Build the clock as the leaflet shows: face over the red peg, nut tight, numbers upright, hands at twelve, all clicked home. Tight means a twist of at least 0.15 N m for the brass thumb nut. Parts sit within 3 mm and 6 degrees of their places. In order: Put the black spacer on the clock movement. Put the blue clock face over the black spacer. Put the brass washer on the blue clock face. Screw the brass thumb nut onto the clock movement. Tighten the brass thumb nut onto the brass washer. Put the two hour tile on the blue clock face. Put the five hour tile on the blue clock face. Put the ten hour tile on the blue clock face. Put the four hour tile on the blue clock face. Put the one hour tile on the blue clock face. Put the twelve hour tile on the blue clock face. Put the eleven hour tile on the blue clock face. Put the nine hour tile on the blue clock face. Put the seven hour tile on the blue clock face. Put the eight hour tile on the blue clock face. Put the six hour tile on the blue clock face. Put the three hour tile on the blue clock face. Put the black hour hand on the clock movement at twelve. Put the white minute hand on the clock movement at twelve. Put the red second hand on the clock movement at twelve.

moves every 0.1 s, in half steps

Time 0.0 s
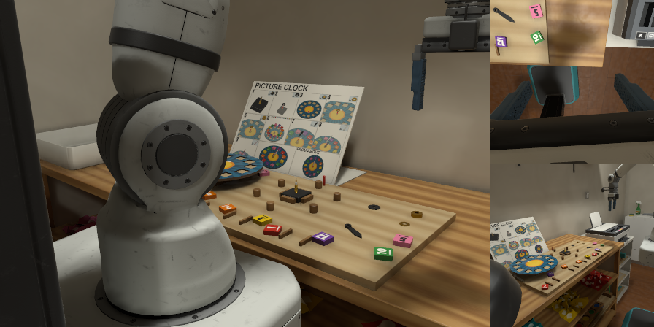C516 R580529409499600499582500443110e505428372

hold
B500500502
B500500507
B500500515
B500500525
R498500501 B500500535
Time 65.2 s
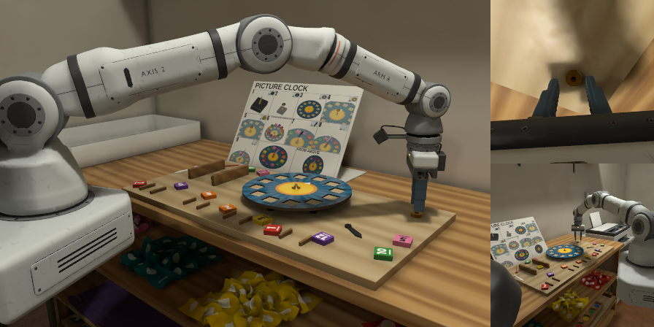C516 R592593477499600500520500598035e508503453

hold
hold
hold
hold
R501510502
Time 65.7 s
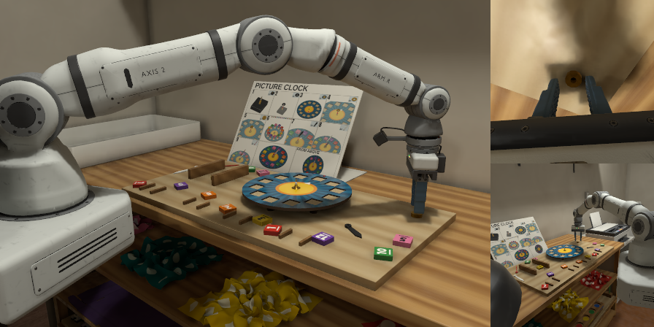C516 R592594477500600501520500598035e508503453

R501520502499500498500
R501522502
R500514500
R500506500
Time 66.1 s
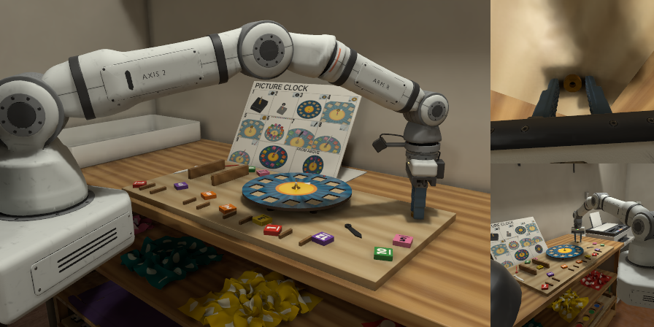C516 R592598477500600500520500598035e508505453

hold
R500500500500500500477
hold
hold
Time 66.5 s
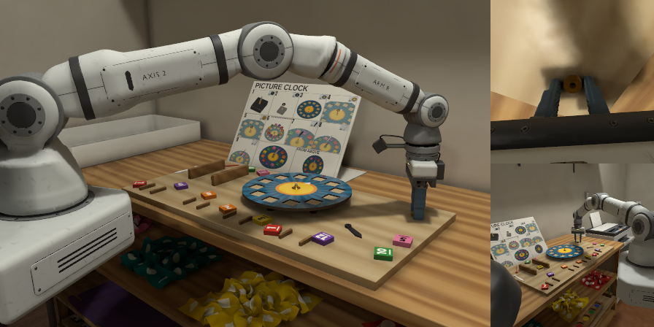C516 R592598477500600500520500598027e508506453

hold
hold
hold
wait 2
R498478501
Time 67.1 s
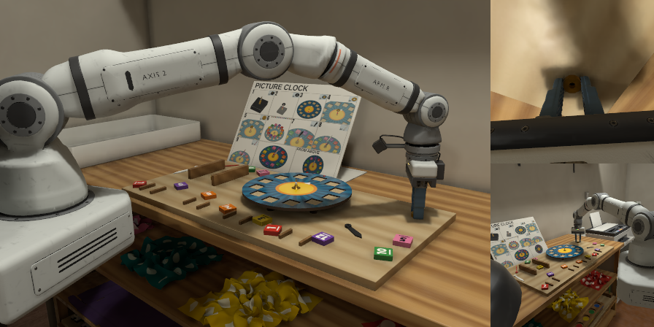C516 R592598477500600500520500598022e508506453

R498452501
R495416503500498500500
R483402507500496500500
R450422525500486500500
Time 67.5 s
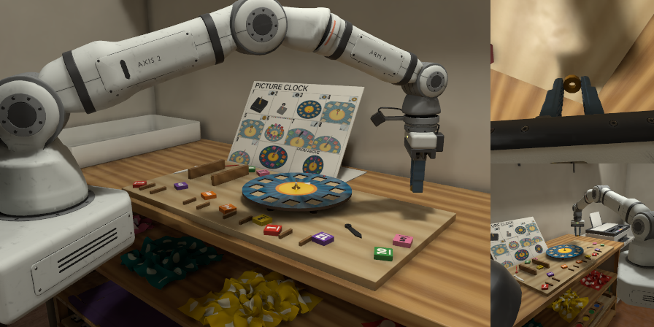C516 R590581478501600500518500598022e505495453

R412460543498476501500
R391486555498470501500
R385496556500468500500
R385500556500468500500
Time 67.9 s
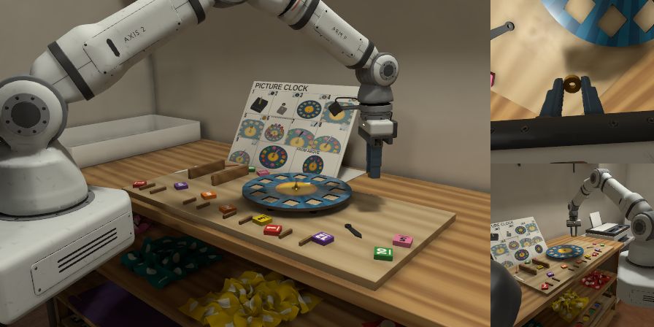C516 R567578489501600500496500600022e493474458

R385500556499470503500
R387502557499470503500
R389502556500470500500
R396500552500472500500
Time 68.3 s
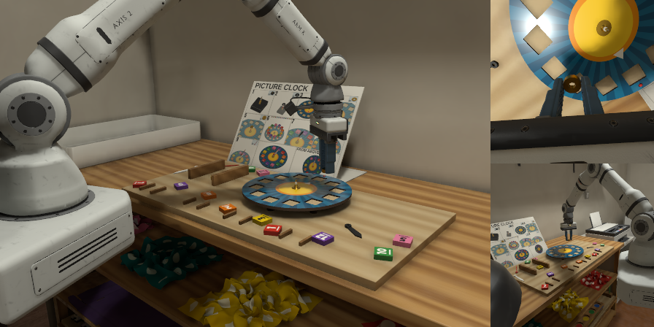C516 R546578500501600500477501597022e481462464

R407502546501474502500
R428512535501480502500
R448522526501486502500
R471526514500492500500
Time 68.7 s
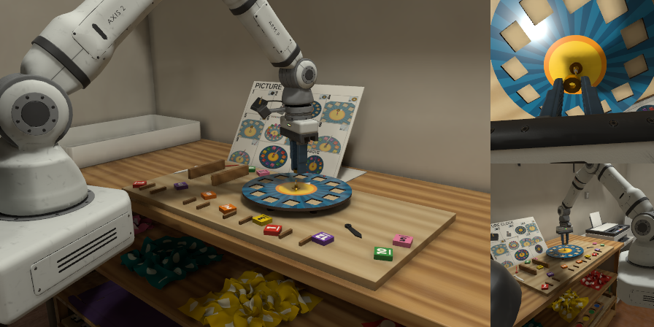C516 R530580508501600500462500592022e474458469

R488524507
R498512501
R500504500
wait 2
R500500500
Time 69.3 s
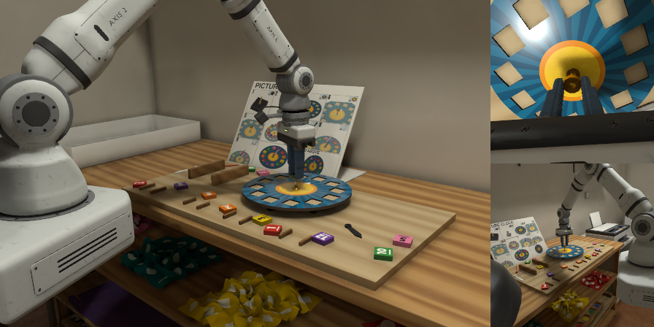C516 R529584509501600500461500592022e474459470

R500504500
R500508500499500503500
R500510500
R500510500500500500500
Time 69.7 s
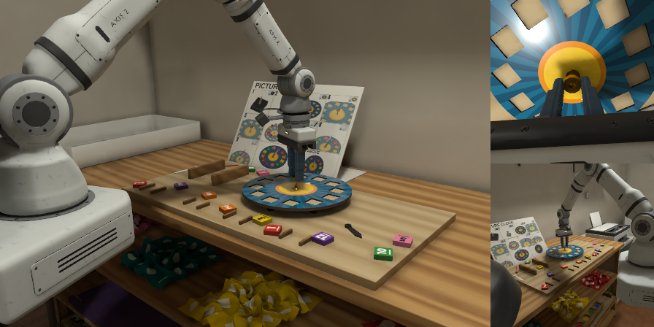C516 R529586509500600500461500592022e475460470

R500510500
R500510500
R500510500
R500510500
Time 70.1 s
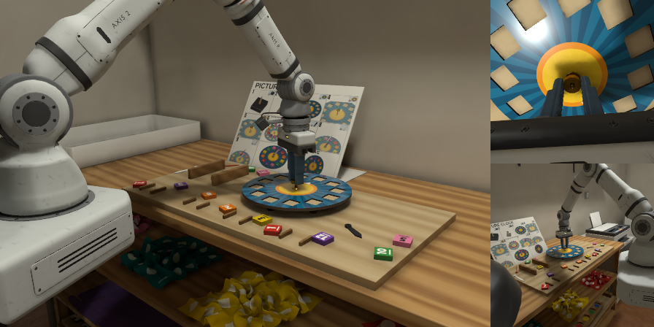C516 R529588509500600500461500592022e476461471

R500510500
R500510500
R500510500
R500510500
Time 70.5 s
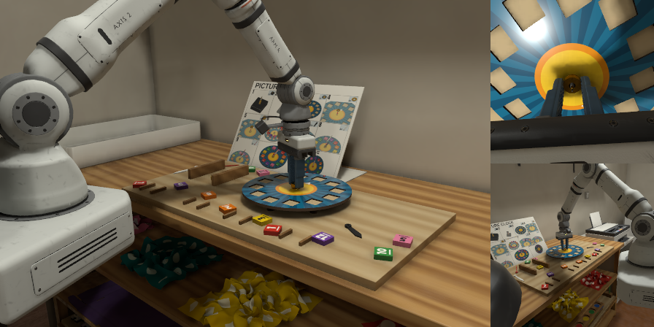C516 R529590509500600500461500592023e477462472

R500500500
hold
hold
hold
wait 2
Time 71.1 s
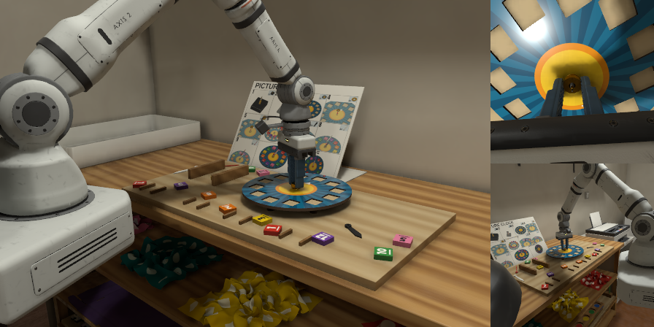C516 R529590509500600500461500592022e477462472

R500500500500508500500
R500500500500546500500
R500500500500588500500
R500502500500608500500
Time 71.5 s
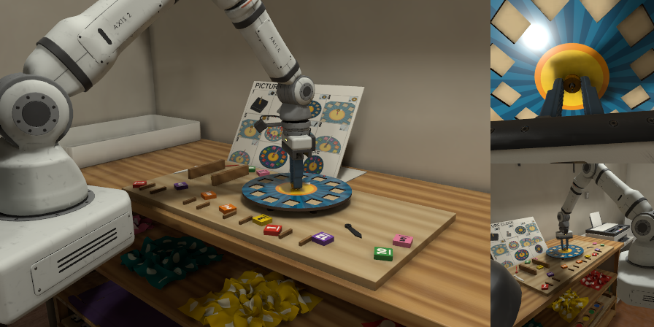C516 R529590509500600500492500600022e477462472

R500502500503612501500
R500502500503614501500
R500504500501614502500
R500504500500614500500
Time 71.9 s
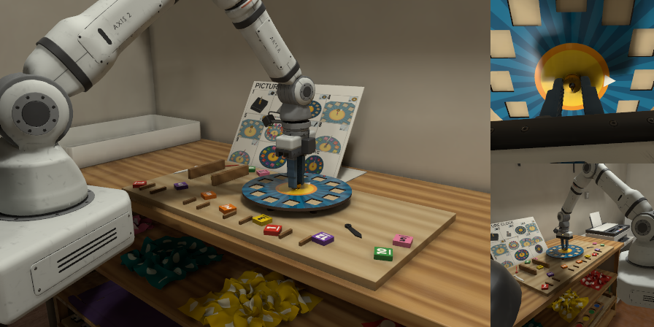C516 R529590509500600500568500573022e477463472

R500504500500614500500
R500504500500614500500
R500504500503614501500
R500504500503614501500
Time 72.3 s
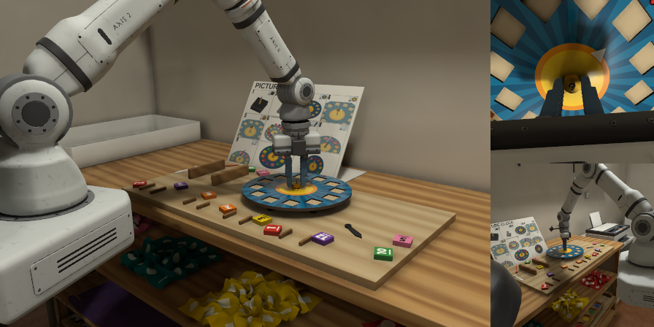C516 R529590509500600500600500499022e477463472

R500504500500614500500
R500504500500614500500
R500504500500614500500
R500504500503614501500
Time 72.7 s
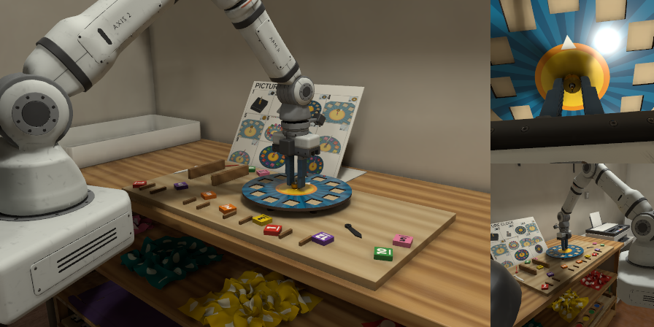C516 R529590509500600499566499425022e477463472

R500504500503614501500
R500504500501614502500
R500504500500614500500
R502504499500614500500
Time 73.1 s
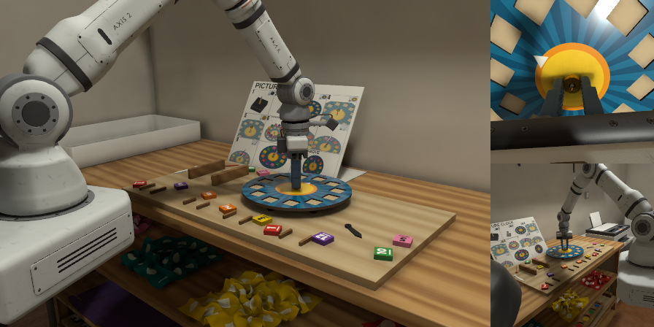C516 R529590509500600499489499401022e477463472

R502504499502614499500
R502504499503614501500
R500504500503614501500
R500502500500614500500
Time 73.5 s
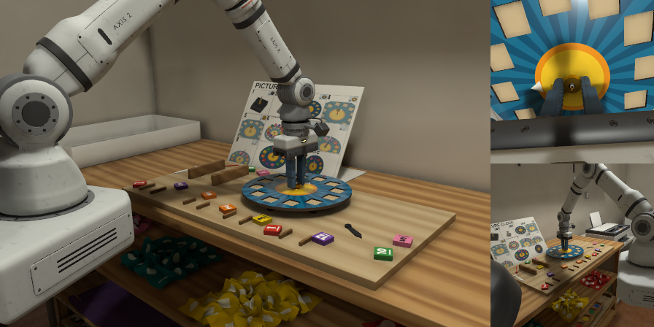C516 R529590509500600500419500441022e477463472

R500502500500614500500
R500504500502614499500
R499504498502614499500
R499502498501614502500
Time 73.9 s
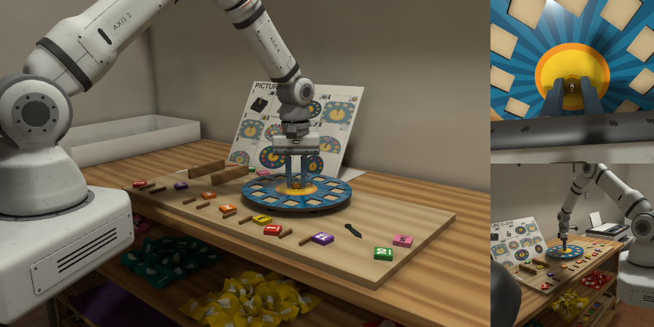C516 R529590509501600500402501520022e477463472

R499502498501606502500
R500502500500568500500
R500502500500526500500
hold
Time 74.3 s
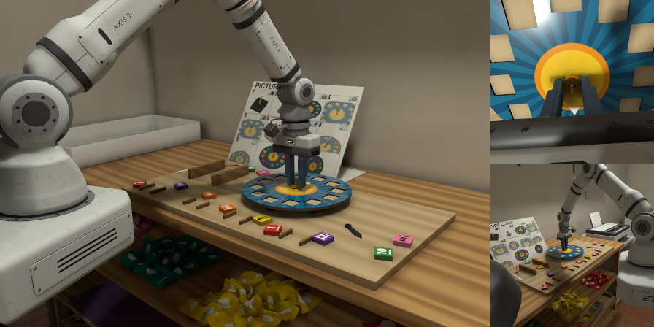C516 R529590509500600500424500565022e477463472

hold
R500500500500500500510
R500500500500492500500
R500498500500450500500
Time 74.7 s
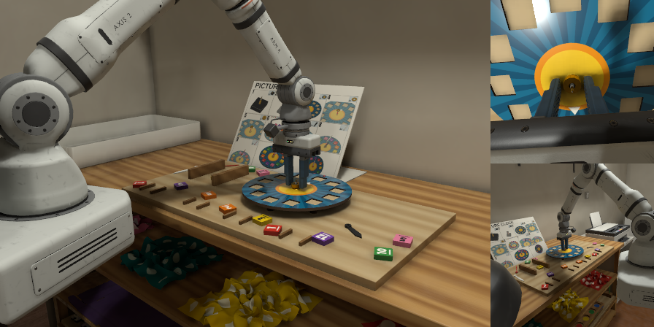C516 R529590509500600500423500564032e477463472

R499498498500406500500
R499498498500386500500
R500500500500382500500
R500500500499380498500
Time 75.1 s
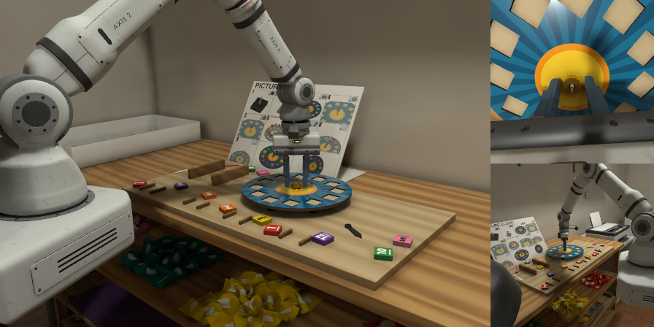C516 R529590509500600500400500494032e477462472

R500500500499380498500
R500498500500380500500
R500500500498380501500
R500500500497382499500
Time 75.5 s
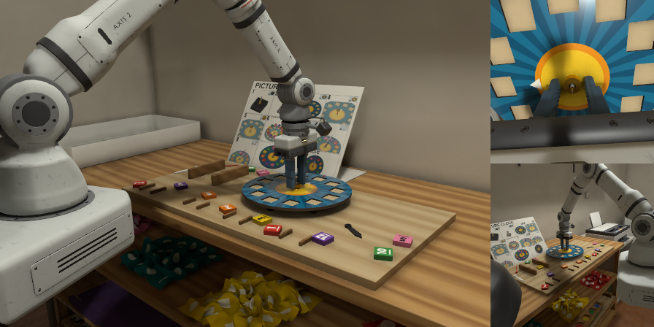C516 R529590509500600500441500419032e477462472

R500500500499382498500
R500498500500380500500
R500500500498380501500
R500500500498380501500
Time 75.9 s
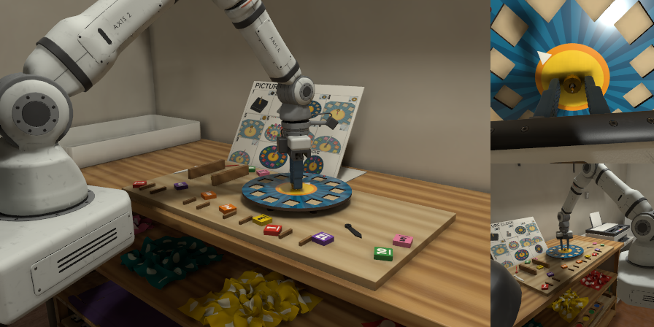C516 R529590509500600500524500403032e477463472

R500500500500382500500
R500500500500382500500
R499500498499380498500
R500500500499380498500
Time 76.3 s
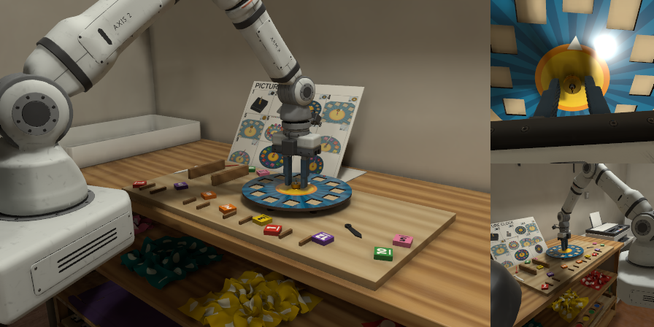C516 R529590509500600500590500456032e477463472

R500498500499380498500
R500500500498382501500
R500500500498382501500
R500500500500380500500
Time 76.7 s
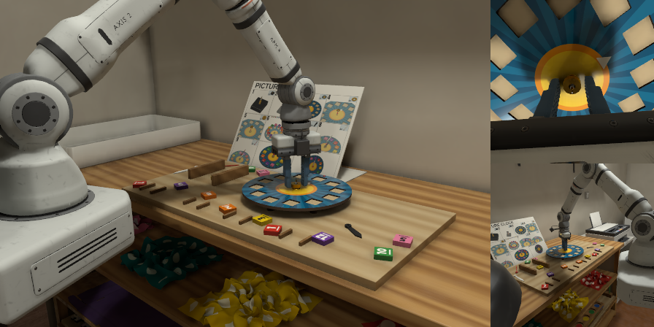C516 R529590509500600500592500540032e477463472

R499498498499380498500
R499498498499380498500
R500500500500390500480
R500500500500430500500
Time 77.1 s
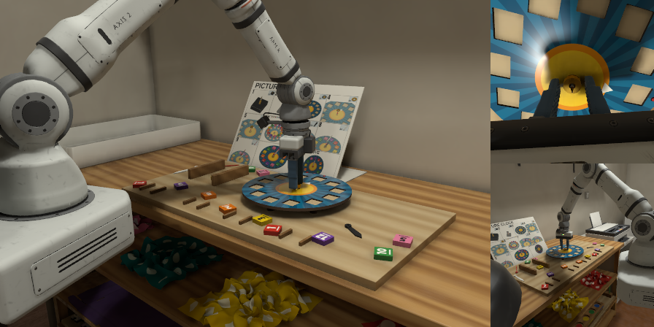C516 R529590509500600500530500595032e477463472

R500500500500472500500
hold
hold
hold
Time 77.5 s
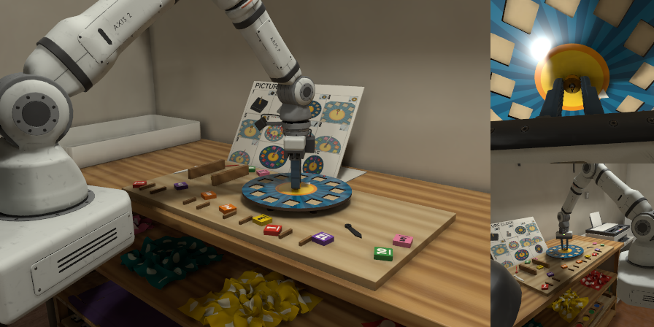C516 R529590509500600500518500598022e477463472

R500500500500546500500
R500500500500590500500
R500502500500610500500
R500502500502610499500
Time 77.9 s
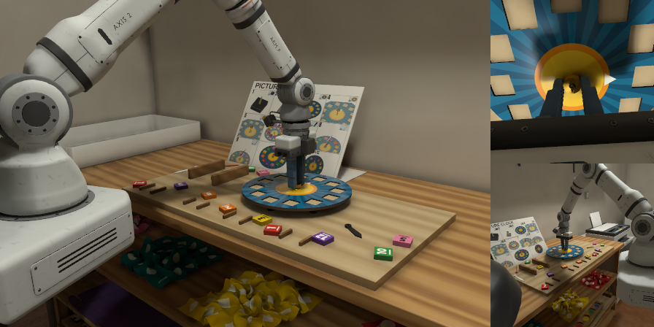C516 R529590509500600499572500569022e477463472

R500502500502610499500
R500504500501610502500
R500504500501610502500
R500504500502610499500
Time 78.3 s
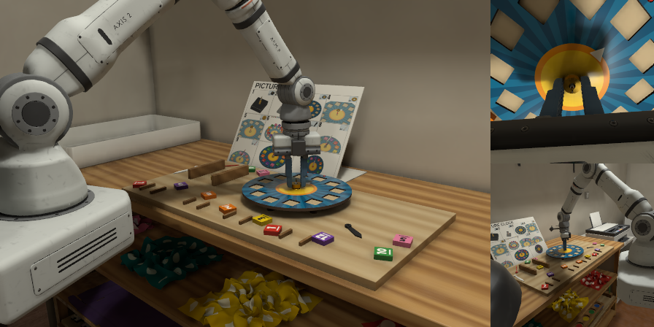C516 R529590509500600500600500496022e477463472

R500504500502610499500
R500504500501610502500
R500504500501610502500
R500504500500610500500
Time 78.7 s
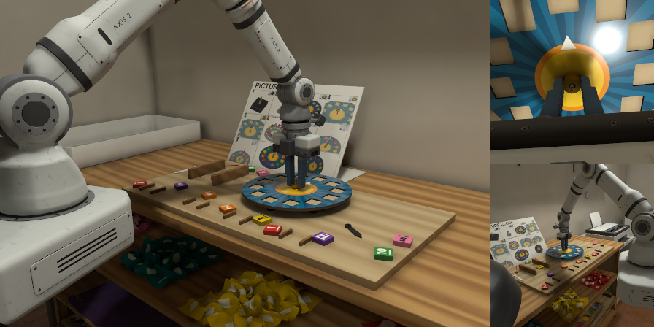C516 R529590509500600500567500425022e477463472

R500504500500610500500
R500504500503610501500
R500504500503610501500
R500504500502610499500
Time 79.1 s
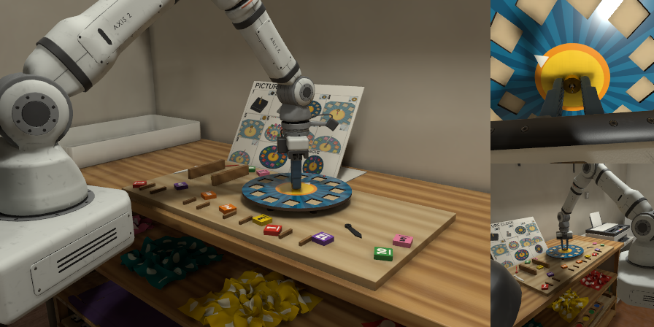C516 R529590509500600500492500400022e477463472

R500504500500610500500
R500504500501610502500
R500504500503610501500
R500504500502610499500
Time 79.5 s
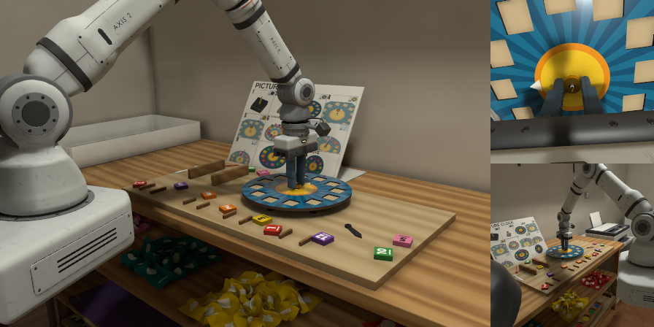C516 R529590509500600500423500436022e477463472

R500504500500610500500
R500504500500610500500
R500504500502612499500
R500504500502610499500
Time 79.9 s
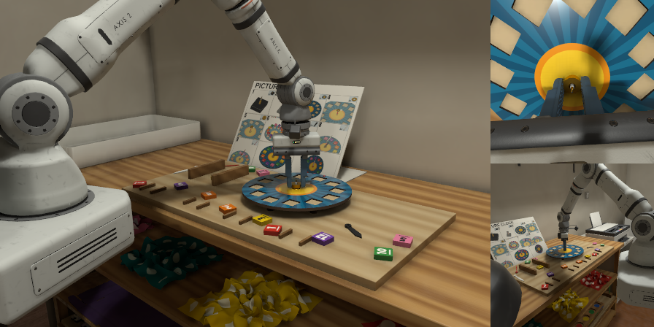C516 R529590509500600500401500512022e477463472

R500504500503610501500
R500504500501604502500
R500504500500566500500
R500502500500524500500
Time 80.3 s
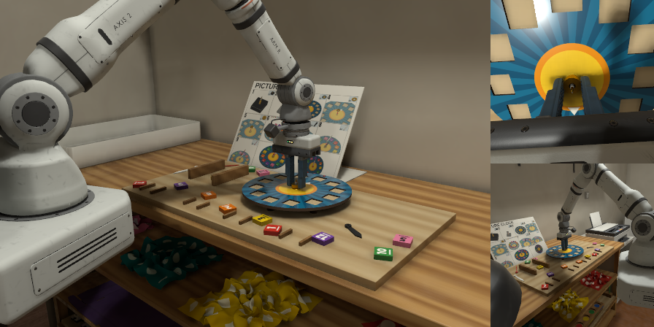C516 R529590509500600500424500565022e477463472

hold
hold
R500500500500500500510
R500500500500492500500
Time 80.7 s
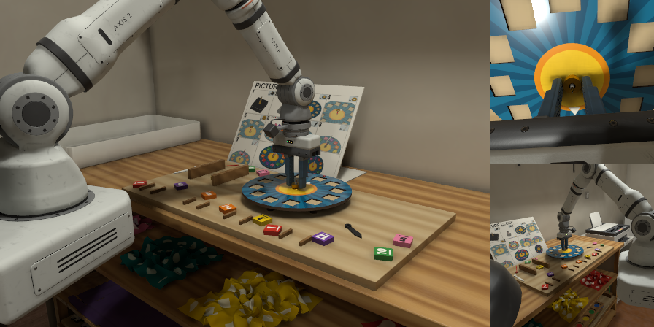C516 R529590509500600500424500565030e477463472

R500498500500450500500
R499498498500406500500
R499498498500386500500
R500500500499382498500
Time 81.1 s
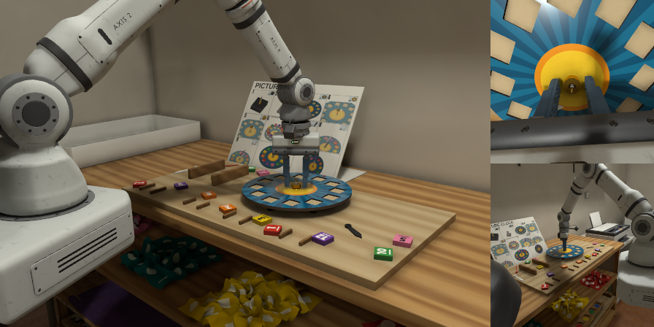C516 R529590509500600500400500505032e477463472

R500500500499380498500
R500500500500380500500
R500500500498382501500
R500500500498382501500
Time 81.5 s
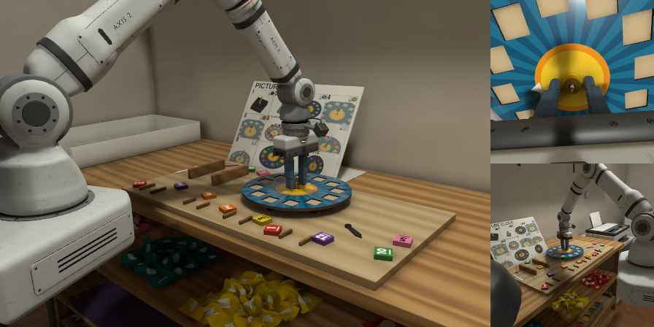C516 R529590509500600500432500427032e477463472

R500500500500380500500
R500500500500380500500
R500500500499380498500
R500500500499380498500
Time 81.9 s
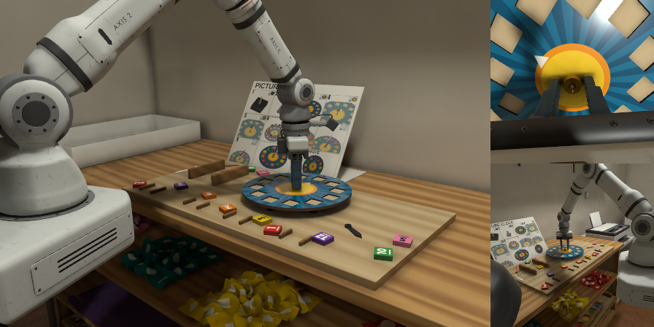C516 R529590509500600500513500401032e477463472

R500498500500382500500
R500498500498382501500
R500500500497380499500
R500500500499380498500
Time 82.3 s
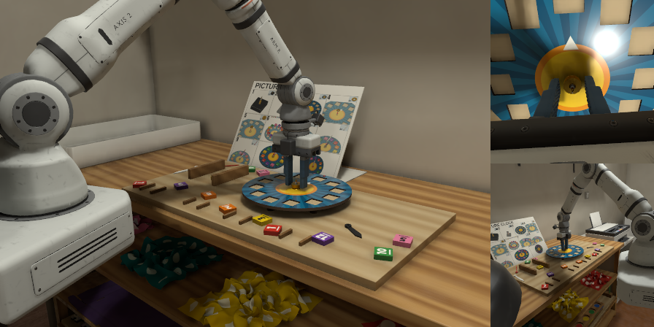C516 R529590509500600500584500446032e477463472

R499500498500380500500
R499500498500382500500
R500500500499382498500
R500500500499380498500
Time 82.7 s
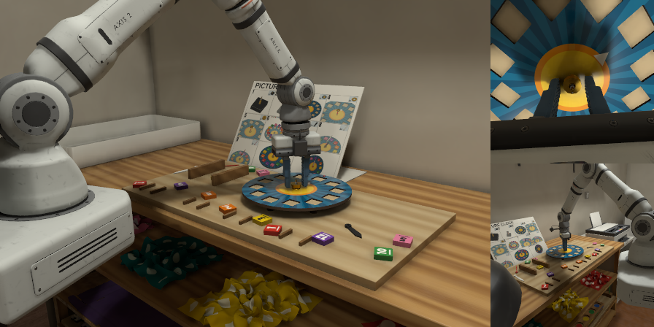C516 R529590509500600500596500529032e477463472

R500498500497380499500
R500500500498380501500
R500500500500380500500
R500500500500390500480
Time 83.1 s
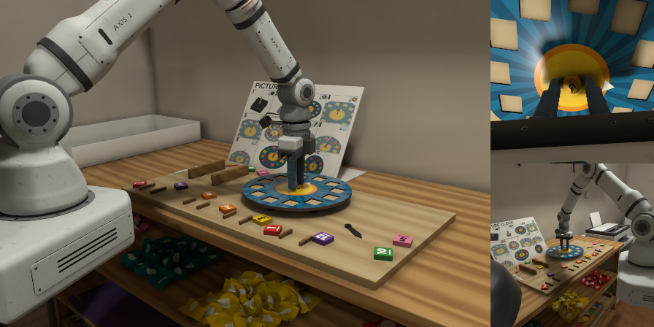C516 R529590509500600500539500592032e477463472

R500498500500430500500
R500500500
R500500500500496500500
hold
hold
